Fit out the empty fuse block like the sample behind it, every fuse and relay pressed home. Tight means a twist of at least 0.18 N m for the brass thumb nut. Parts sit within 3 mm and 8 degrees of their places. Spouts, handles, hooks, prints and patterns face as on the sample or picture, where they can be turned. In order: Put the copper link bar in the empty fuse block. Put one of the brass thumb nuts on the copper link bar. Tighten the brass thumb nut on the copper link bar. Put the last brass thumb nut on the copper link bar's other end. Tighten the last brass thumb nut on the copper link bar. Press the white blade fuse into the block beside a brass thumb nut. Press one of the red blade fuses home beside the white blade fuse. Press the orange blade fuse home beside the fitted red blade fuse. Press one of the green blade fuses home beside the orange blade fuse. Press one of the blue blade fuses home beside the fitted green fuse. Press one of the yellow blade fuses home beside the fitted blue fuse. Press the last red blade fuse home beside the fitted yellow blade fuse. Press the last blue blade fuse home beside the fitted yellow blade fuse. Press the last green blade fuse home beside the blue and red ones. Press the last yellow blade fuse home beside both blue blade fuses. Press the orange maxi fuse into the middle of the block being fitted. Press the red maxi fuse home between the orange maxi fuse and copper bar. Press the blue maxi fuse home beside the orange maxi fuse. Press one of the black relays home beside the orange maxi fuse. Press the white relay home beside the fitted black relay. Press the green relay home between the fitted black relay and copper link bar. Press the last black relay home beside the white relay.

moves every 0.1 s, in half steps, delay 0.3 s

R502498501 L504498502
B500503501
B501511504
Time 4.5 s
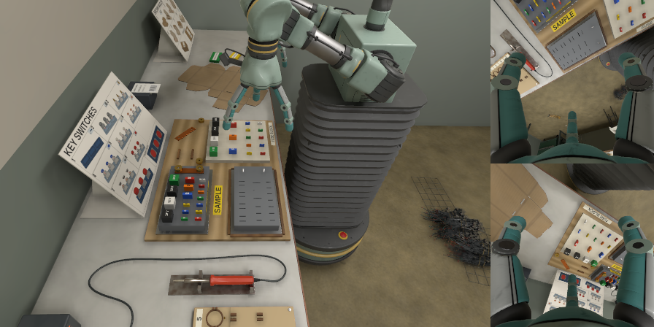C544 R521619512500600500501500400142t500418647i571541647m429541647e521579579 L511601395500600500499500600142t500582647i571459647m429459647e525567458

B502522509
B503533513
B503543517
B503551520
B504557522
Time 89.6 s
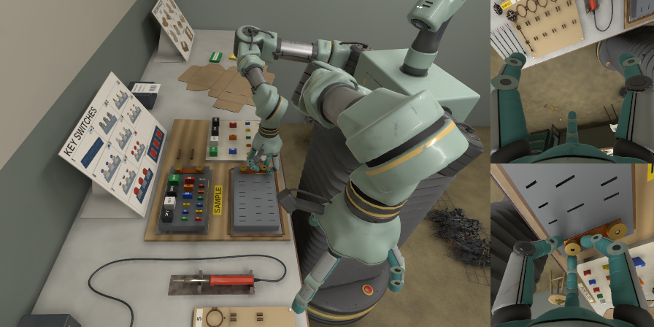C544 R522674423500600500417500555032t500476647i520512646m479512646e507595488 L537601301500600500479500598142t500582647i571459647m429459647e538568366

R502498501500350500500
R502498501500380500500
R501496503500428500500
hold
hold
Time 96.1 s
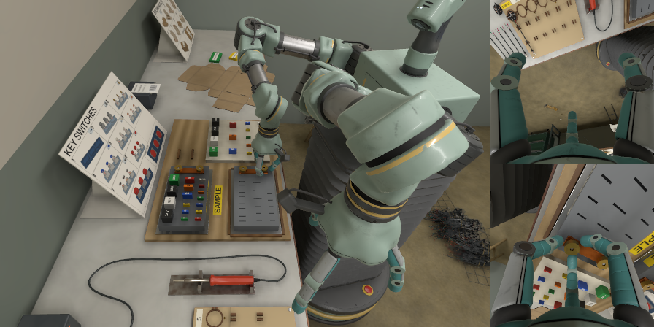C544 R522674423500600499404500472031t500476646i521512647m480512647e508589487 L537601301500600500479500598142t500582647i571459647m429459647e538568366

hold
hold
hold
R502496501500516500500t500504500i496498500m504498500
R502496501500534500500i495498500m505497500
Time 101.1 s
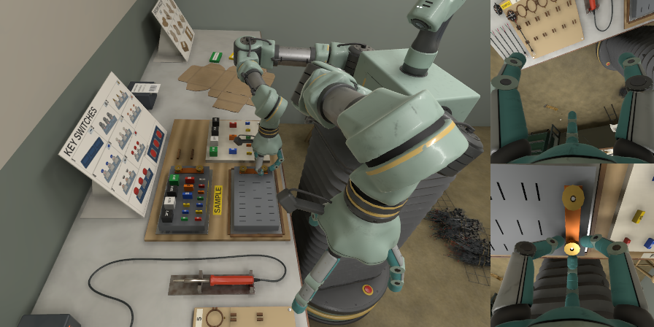C544 R522674423500600500514500599031t500476646i520512646m480512646e506604490 L537601301500600500479500598142t500582647i571459647m429459647e538568366

R502498501499350502500
R502498501500348500500
R501498503502348501500
R501496503500350500500
R501496503500350500500
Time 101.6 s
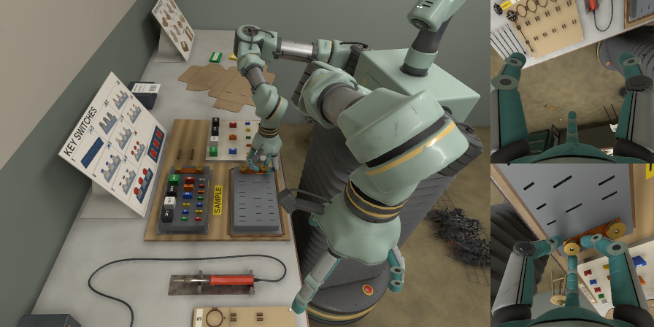C544 R522674423500600500425500566032t500476646i520512646m480512646e507595489 L537601301500600500479500598142t500582647i571459647m429459647e538568366

R502498501500350500500
R502498501500358500500
R502498501500398500500
hold
hold
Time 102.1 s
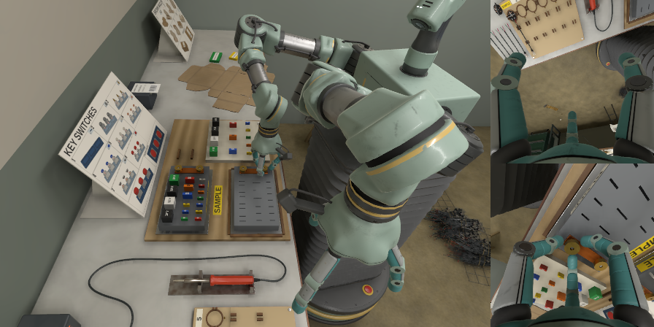C544 R521674423500600500407500462032t500476646i520512646m480512646e508587486 L537601301500600500479500598142t500582647i571459647m429459647e538568366

hold
hold
hold
R502498501500514500500t500505500i497498500m503497500
R502498501500534500500
R502498501500568500500i497498500m503498500
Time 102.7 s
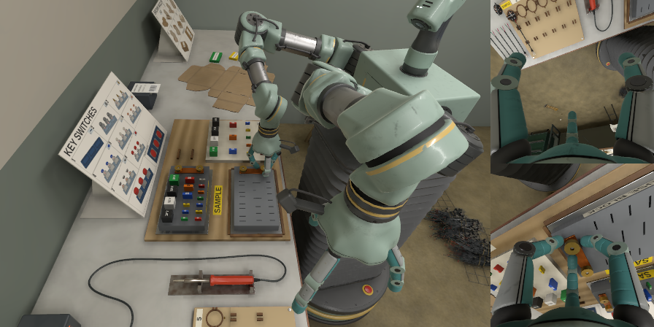C544 R521674423500600500419500442032t500476646i520512646m480512646e508586486 L537601301500600500479500598142t500582647i571459647m429459647e538568366

R501496503499598502500t500505500i497498500m504498500
R501498503500624500500t500499500i497498500m504498500
R502498501500638500500i500501500
R502498501500648500500t500504498i496499498m503498498
R502498501500650500500t500511496i491495495m508495495
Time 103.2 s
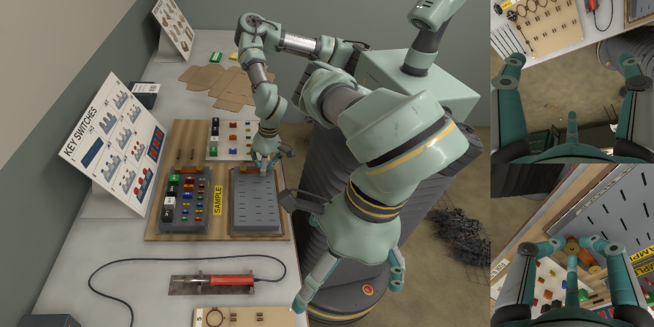C544 R522674423500600500401500490023t500480647i518509647m484509647e508589487 L537601301500600500479500598142t500582647i571459647m429459647e538568366

R502498501500650500500t500515494i485491493m513490492
R502498501499650502500t500515494i486491493m513489492e495546511
R502496501499652502500m513488492
R502496501499652502500m513487492
R502496501498650499500
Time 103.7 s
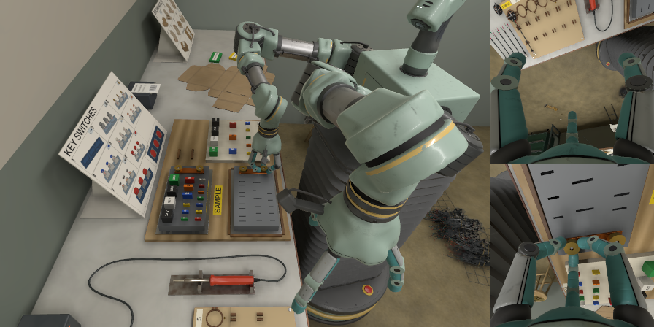C544 R521674423500600500445500584020t500481646i515509646m486511646e507597489 L537601301500600500479500598142t500582647i571459647m429459647e538568366

R502498501498650499500
R502498501500650500500
R502496501500652500500i488491493m512486491
R500496500500652500500
R500498500500650500500
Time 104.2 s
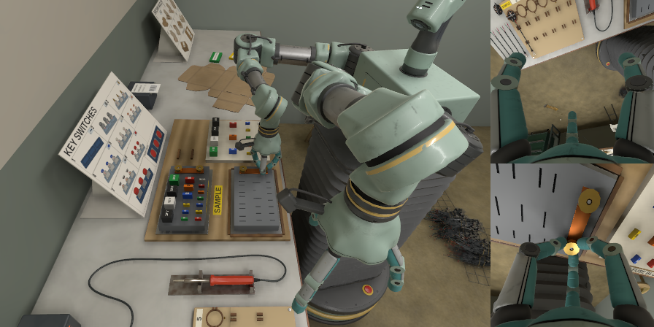C544 R522674423500600500541500591020t500482647i514509646m486511646e506606491 L537601301500600500479500598142t500582647i571459647m429459647e538568366

R500498500500650500500
R500496500500650500500m512485491
R500496500500652500500e506556500
R500496500500650500500
R499498502500650500500
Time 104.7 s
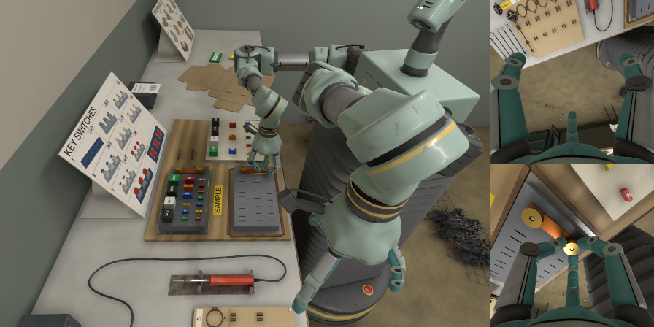C544 R522674423500600500600500493020t500482647i514509646m485511646e507616491 L537601301500600500479500598142t500582647i571459647m429459647e538568366

R499496502500642500500
R499496502499602502500
R499496502499556502500
hold
hold
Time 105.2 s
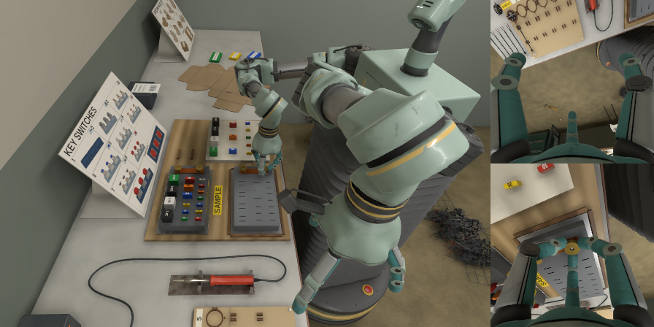C544 R522674423500600500545500411020t500482647i515509646m485510646e509627491 L537601301500600500479500598142t500582647i571459647m429459647e538568366

hold
hold
R501498503500484500500t500507497i493495496m507495496
R501498503502464501500t500501500i499500500m501500500
R501496503502430501500t500499500i501501500m499501500
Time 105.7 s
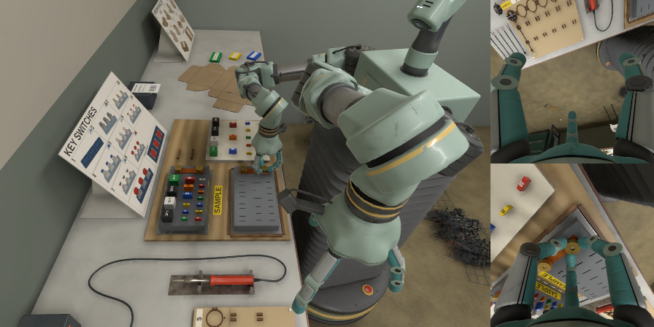C544 R522674423500600499537500407020t500482647i516509646m484507646e509628491 L537601301500600500479500598142t500582647i571459647m429459647e538568366

R502496501502400501500t500497500i502500500m498501500
R502498501500374500500t500496500i503500500m497502500
R502498501500360500500t500496500i503500500
R502498501500354500500
R504498502500352500500m499501500e496456500
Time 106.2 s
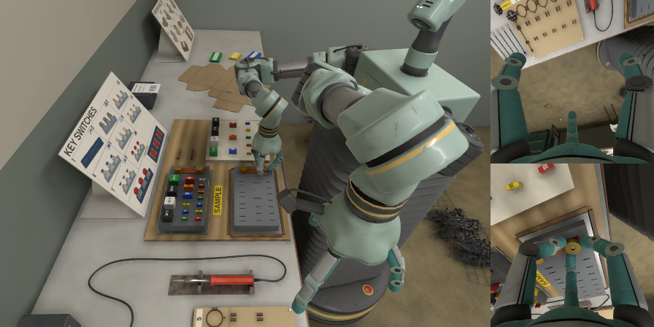C544 R521674423499600500585500447027t500478647i519511647m481508646e508622491 L537601301500600500479500598142t500582647i571459647m429459647e538568366

R504498502500350500500m499502500
R502498501500350500500i500501500
R501496503500350500500
R501496503500350500500t500499500
R502496501500350500500m500501501
